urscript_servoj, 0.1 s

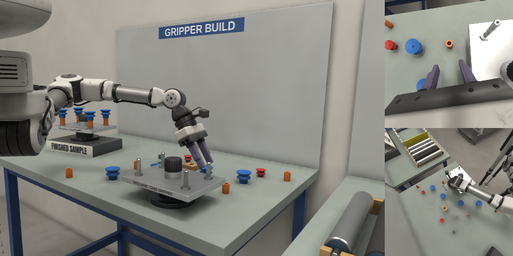R joints -47 104 90 114 68 55 17, 700 -198 82, 8 -51 -85, -99 -17 1, 48. Torso joints 580. Base. Camera -42 -733 335, 77 61 -16, 62 -78 2
servoj([-0.8179, 1.8179, 1.5646, 1.9822, 1.1809, 0.9532, 0.2996])
rq_move(145)
set_torso([0.580])
set_base([0.000, 0.000, 0.0000])

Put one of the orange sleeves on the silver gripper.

servoj([-0.7628, 1.8617, 1.6177, 2.0355, 1.3028, 0.7986, 0.0436])
set_base([0.000, 0.000, -0.0001])
